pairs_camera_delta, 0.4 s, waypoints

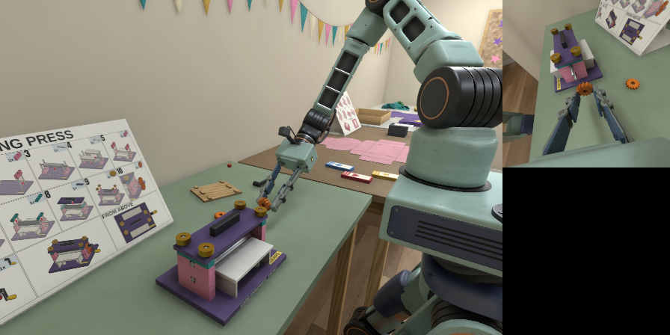R 47 84 745, -51 77 -38, -78 -23 59, 31. Base. Camera 1203, 3 -94 -33

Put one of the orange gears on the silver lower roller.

position x=-8 y=+20 z=-28 rotation rx=-6.4 ry=-6.6 rz=+2.7 grip=-31 | base forward=+0 left=+0 turn_left=+0.0
